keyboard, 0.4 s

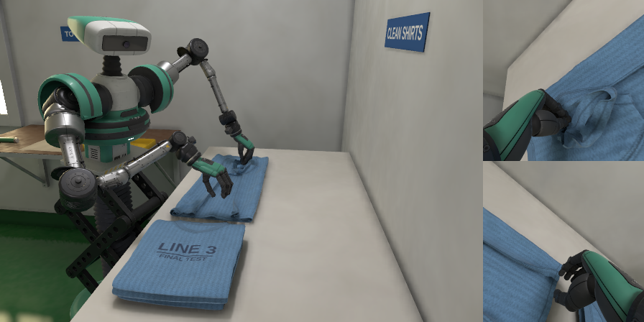R -74 500 1128, 16 99 -3, 97 -16 -15, 26, tips 15 26 124, 21 68 125, 4 68 125, -13 68 121, -28 70 109. L 8 562 1619, -17 98 7, -98 -17 7, 0, tips 13 -48 124, 22 -50 126, 3 -47 125, -12 -46 121, -28 -50 109. Base. Camera 589, 0 32 95, 100 0 0

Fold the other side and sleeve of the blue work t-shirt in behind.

R> x1 L> a1 r7 l1
